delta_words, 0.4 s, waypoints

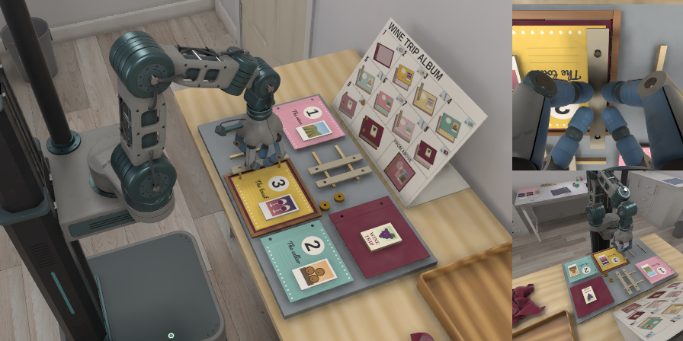R 3 1033 968, 0 100 1, 40 -1 91, 20, tips 0 -20 155, 19 0 155, 0 19 155, -20 0 155. Base. Camera 1111, 0 74 67, 100 0 0

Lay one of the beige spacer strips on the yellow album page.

R down 23 close 15t500523486i465500474m500464473r536500474 B500500500
